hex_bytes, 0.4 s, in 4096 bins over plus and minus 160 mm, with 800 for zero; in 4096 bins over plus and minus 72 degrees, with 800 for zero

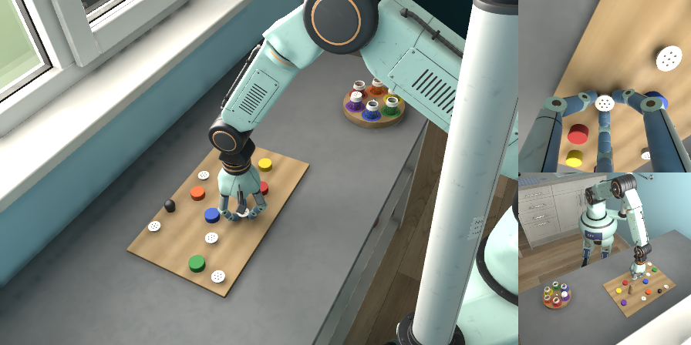R -89 830 677, 0 100 0, -91 -1 42, 27, tips 0 -21 147, 18 11 147, -19 10 147. Base. Camera 854, -5 72 69, 100 6 0

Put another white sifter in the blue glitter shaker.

7FB7FB7C6800800800EF28008157F37B97E37E28427D57E1800800800
